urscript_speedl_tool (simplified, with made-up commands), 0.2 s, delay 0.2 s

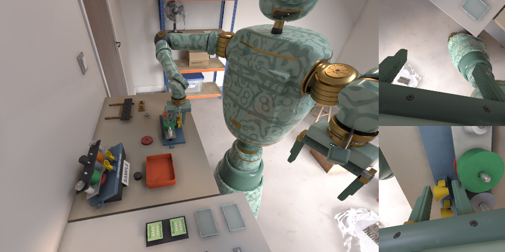R -42 569 725, 0 100 1, -98 0 -20, 34. L 303 351 257, 0 100 0, -54 0 84, 110. Base. Camera 1528, 1 63 77, 100 -2 0

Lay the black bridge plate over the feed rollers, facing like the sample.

right: speedl(in_tool([0.001, -0.001, -0.123, 0.00, 0.00, 0.00]), a=5)
right: rq_move(163)
left: speedl(in_tool([0.000, 0.000, 0.000, 0.00, 0.00, 0.00]), a=5)
left: rq_move(0)
set_base([0.000, 0.000, 0.00])
